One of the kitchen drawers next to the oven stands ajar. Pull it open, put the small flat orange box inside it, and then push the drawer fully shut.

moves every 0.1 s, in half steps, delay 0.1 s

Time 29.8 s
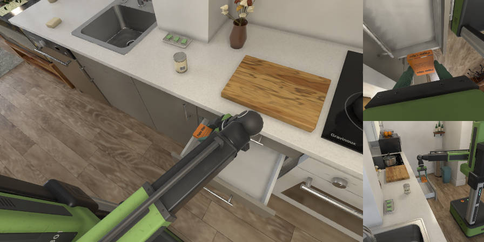C558 R502676332454583532442500418063e514621295

R501572498e497562500
R501568498e500562500
R501568498e500562500
R500568500e500562500
R500570500e499562502
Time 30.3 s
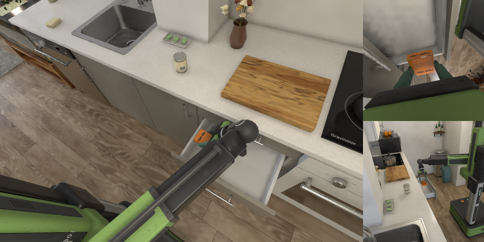C558 R502690332454583532442500418063e514636295

R500570500e499562502
R500568500e499562502
R500570500e497562500
R500570500e499562502
R501570498e497562500
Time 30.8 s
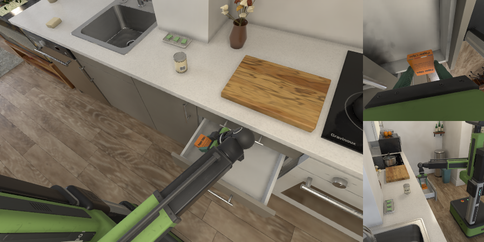C558 R502703332454583532442500418063e514648295

R501570498e497562500
R501570498e500562500
R500570500e499562502
R500568500e499562502
R500568500e500562500
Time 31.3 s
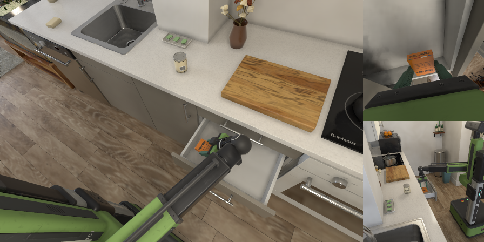C558 R502714332454583532442500418063e514658295

R500568500e500562500
R500564500e501562498
R500556500e505562497
R500546500e505552497
R501534498e503538497
